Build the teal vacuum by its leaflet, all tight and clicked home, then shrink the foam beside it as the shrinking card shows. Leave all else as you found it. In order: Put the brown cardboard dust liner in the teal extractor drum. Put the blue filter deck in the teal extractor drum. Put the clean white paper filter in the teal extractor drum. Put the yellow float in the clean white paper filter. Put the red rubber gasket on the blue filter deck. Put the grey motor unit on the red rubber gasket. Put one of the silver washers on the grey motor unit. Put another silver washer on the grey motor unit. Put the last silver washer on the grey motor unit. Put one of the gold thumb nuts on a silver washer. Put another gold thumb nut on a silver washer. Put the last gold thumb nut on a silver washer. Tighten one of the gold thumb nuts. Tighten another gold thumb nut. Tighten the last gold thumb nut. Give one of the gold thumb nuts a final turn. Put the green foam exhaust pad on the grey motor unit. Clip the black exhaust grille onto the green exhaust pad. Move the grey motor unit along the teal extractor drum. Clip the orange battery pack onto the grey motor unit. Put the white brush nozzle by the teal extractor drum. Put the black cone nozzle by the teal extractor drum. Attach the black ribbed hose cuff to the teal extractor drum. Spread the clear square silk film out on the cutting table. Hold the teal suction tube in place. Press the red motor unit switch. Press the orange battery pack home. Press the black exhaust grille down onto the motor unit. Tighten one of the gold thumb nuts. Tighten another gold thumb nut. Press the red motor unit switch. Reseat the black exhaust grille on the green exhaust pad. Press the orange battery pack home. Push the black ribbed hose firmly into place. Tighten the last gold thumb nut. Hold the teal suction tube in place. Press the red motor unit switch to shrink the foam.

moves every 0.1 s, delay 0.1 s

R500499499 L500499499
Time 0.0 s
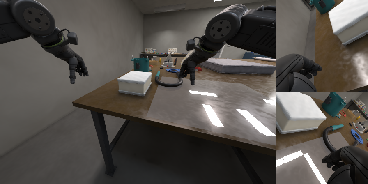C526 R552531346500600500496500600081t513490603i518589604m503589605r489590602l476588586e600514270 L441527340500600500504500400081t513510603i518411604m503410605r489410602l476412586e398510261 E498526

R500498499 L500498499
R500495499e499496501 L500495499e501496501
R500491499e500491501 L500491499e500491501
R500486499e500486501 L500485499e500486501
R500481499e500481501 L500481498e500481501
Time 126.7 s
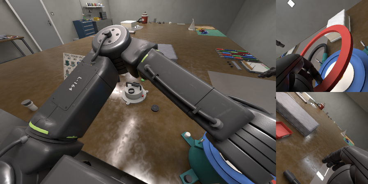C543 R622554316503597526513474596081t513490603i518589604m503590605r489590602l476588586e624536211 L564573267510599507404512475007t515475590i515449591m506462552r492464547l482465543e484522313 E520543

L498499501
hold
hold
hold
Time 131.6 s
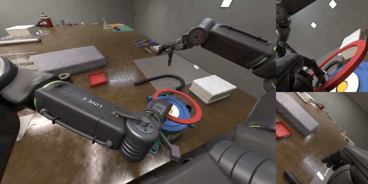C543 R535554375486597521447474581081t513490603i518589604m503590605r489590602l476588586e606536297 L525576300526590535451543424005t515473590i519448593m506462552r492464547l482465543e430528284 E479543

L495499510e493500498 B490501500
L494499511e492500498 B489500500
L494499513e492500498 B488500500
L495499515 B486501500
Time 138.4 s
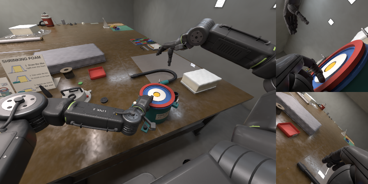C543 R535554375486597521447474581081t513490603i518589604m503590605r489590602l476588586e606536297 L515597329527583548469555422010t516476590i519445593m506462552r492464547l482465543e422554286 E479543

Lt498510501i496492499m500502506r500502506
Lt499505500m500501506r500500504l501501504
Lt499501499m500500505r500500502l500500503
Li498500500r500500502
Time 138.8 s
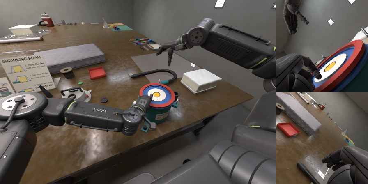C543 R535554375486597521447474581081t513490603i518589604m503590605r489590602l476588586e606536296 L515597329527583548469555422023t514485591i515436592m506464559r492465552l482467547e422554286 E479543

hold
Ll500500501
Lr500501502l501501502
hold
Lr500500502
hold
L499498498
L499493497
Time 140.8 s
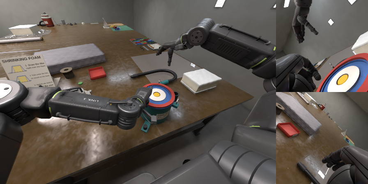C543 R535554375486597521447474581081t513490603i518589604m503590605r489590602l476588586e606536297 L513584329525586545467551421019t514483590i514439592m506464562r492466556l482467550e420543284 E479543

L486497542483502510500i501505500e511468497
L486498542483502510500i501505500e518469499
L486500541483502510500t500498500i500505500
L486503541484502510500t500498500i500505500
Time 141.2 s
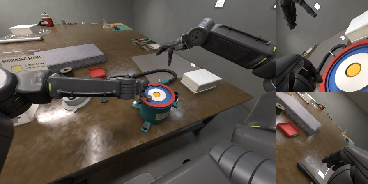C543 R535554375486597521447474581081t513490603i518589604m503590605r489590602l476588586e606536296 L508585343515595526460530413012t514479590i515445592m506464562r492466556l482467550e422534283 E479543

L487505542485502509500t500497500i500505500e527506510
L487508542485502509500t500496500i501505500e528525514
L488510538485502509500t500496500i501505500e531536515
L491509525489502506500t500496500i501505500e525529511
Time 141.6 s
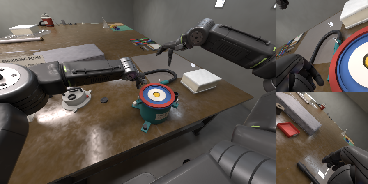C543 R535554375486597521447474581081t513490603i518589604m503590605r489590602l476588586e606536296 L503587358504600507456508411006t514475591i515451592m506464562r492466556l482467550e431534286 E479543

Lt500497500i500505500e514519506
Lt500497500i500505499
Lt500496500
Lt500496500
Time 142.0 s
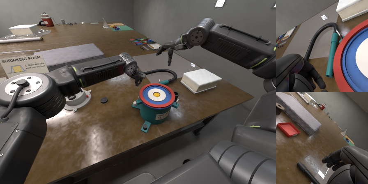C543 R535554375486597521447474581081t513490603i518589604m503590605r489590602l476588586e606536296 L502589362500600500454500411000t515472591i516457592m506464562r492466556l482467550e436541288 E479543

Lt500495500
Lt500495500
Lt500495500
L499505497t500499499
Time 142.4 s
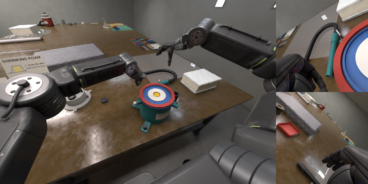C543 R535554375486597521447474581081t513490603i518589604m503590605r489590602l476588586e606536296 L502589362500600500455500411000t514467591i516457592m506464562r492466556l482467550e436541288 E479543

L498515496t501496497i501505497m500500499r500500499l500500499e498515502
L497522496t502492495i502508495m500500497r500500497l500500498e496522502
L497525496t502490494i502510494e497527503
L498521497500500500500i502509494m500500497l501500498e499522502
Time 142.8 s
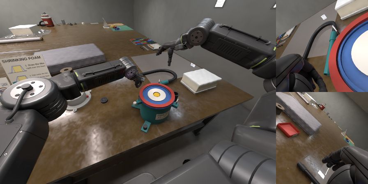C543 R535554375486597521447474581081t513490603i518589604m503590605r489590602l476588586e606536296 L501594362500600500455500411000t515466590i516458591m506463560r492466554l482467549e435545289 E479543

L501514497i502509494m500500497r500500498l501500498e500516500
L502507496r500500498
L503502496m500500497r500500498l500500498
L503501496r500500498l500500498
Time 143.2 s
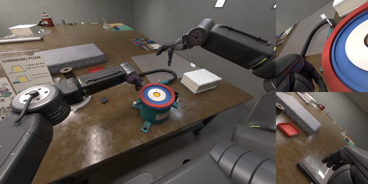C543 R535554375486597521447474581081t513490603i518589604m503590605r489590602l476588586e606536296 L502599361500600500455500411000t515466590i516458591m506463557r492466551l483467547e435551289 E479543

L503500497m500500498r500500498
Lm500500498r500500498l500500498
L501499498r499499498l500499498
Lm500499498
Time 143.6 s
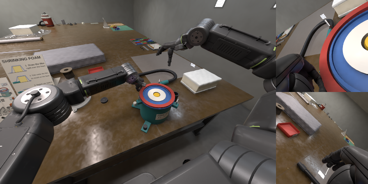C543 R535554375486597521447474581081t513490603i518589604m503590605r489590602l476588586e606536296 L503599361500600500454500411000t515466590i516458591m506463554r492466549l482467544e435551289 E479543

hold
Lr500499499l500499499
hold
L499498498r500499499
L496493500r500499499l500499500
L493486501
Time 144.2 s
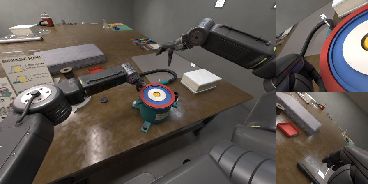C543 R535554375486597521447474581081t513490603i518589604m503590605r489590602l476588586e606536296 L503599360500600500454500411000t515466590i516458591m506462553r492465547l482465543e435551289 E479543

L493473501
L496465500
L498471499
hold
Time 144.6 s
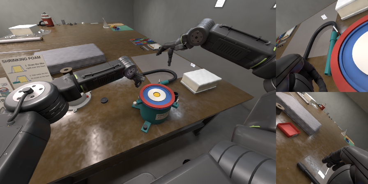C543 R535554375486597521447474581081t513490603i518589604m503590605r489590602l476588586e606536296 L501590361500600500455500411000t515466590i516458591m506462553r492464547l482465543e435548289 E479543

L500494498
hold
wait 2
L499499498t501491495i501506497
Lt501499504i499497507m499502509r500501502l501501501
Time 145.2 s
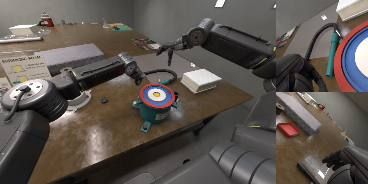C543 R535554375486597521447474581081t513490603i518589604m503590605r489590602l476588586e606536296 L501588361500600500454500411000t515466590i516458591m506462553r492464547l482465543e435546289 E479543

Lt500516514i498476516m498495534r500505520l502506510
Lt497535514i500459513m498467550r498487548l502502531
Lt498541508i502459504m498453542r497457553l498477546
Lt499528501m499456520r497442535l490446534
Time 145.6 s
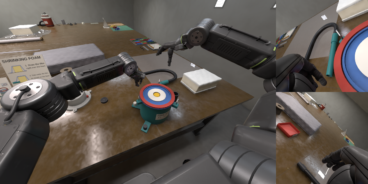C543 R535554375486597521447474581081t513490603i518589604m503590605r489590602l476588586e606536296 L501588361500600500454500411037t513488605i515428607m503449596r491465582l485471563e435546289 E479543

Lt500514498r499455509l493445512
Lt500506498m500487499l498469497
Lr501493498l501488495
Ll500496498
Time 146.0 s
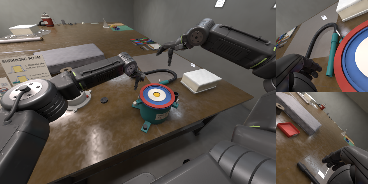C543 R535554375486597521447474581081t513490603i518589604m503590605r489590602l476588586e606536296 L501588361500600500454500411081t513509604i517411604m503413606r489412603l476416588e435546289 E479543

L487499498500498500500t500494501i500509501m500506500r500505500l500503502
L465499496500494500500t500488501i500515501m500512500r500511500l500508504
L443500494500490500500t500484501i500515501m500512500r500512500l500509504e457497488
L430502493500487500500t500487500i500512500m500511500r500511500l500509503e450495483
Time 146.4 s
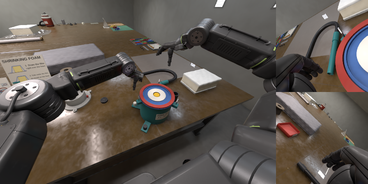C543 R535554375486597521447474581081t513490603i518589604m503590605r489590602l476588586e606536296 L497588361500600500457500410074t513504604i517420605m503417605r489416602l476417589e431546288 E479543

L425504493500486500500t500488500i500505500m500512500r500511500l500510502
L425506493500486500500t500493500i500505500m500510500r500510500
L425506493500487500500i500504500m500505500r500505500l500505500
L425506492499487500500t500497500i500502500m500499500r500503500e459501475
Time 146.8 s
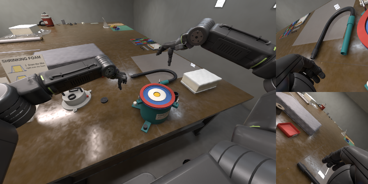C543 R535554375486597521447474581081t513490603i518589604m503590605r489590602l476588586e607536296 L473589359500600501471501404046t513489604i517431605m503431605r490430602l477429592e414545282 E479543

L425506492499486501500t500491499i500504499m500501499
L425506492499486500500t500499500i500501500m500501500
L425506492500486500500t500502500r500501500
L425507492500486500500
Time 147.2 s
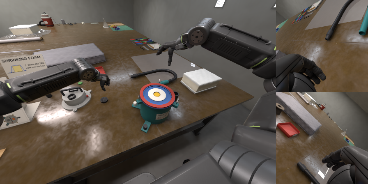C543 R535554375486597521447474581081t513490603i518589604m503590605r489590602l476588586e607536296 L447591357500600500487500401037t513483604i517435605m503433605r490433602l477431592e400545272 E479543

L425506493500486501500e475505475
L425506493500486501500e479504478
L425506493500487501500e482504480
L425507492500487500500e484505481
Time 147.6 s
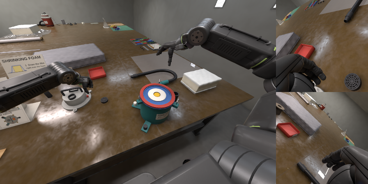C543 R535554375486597521447474581081t513490603i518589604m503590605r489590602l476588586e607536296 L422594356500600500504500400041t513487604i517434605m503433605r490433602l477431592e390548263 E479543

L425506493500486500500e487506483
L425506493500486500500e490505486
L426506493500486501500e493504490
L426506492500486501500
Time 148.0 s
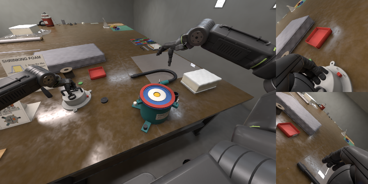C543 R535554375486597521447474581081t513490603i518589604m503590605r489590602l476588586e607536296 L393597354501600500521500402041t513487604i517434605m503433605r490433602l477431592e384550256 E479543

L439504493500489501500
L463503495500493501500
hold
hold
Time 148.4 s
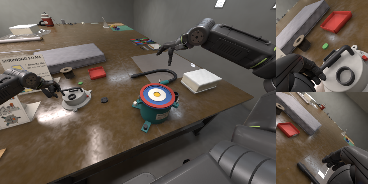C543 R535554375486597521447474581081t513490603i518589604m503590605r489590602l476588586e607536296 L375598352500600500532500405041t513487604i517434605m503433605r490433602l477431592e384551254 E479543

hold
hold
L500499499
hold
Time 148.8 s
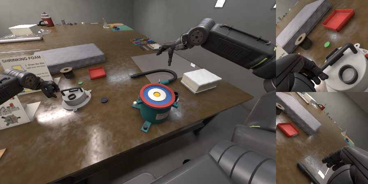C543 R535554375486597521447474581081t513490603i518589604m503590605r489590602l476588586e607536296 L374598352500600500533500406041t513487604i517434605m503433605r490433602l477431592e383551254 E479543

B503499500
B513495500
B525489500
B535485499
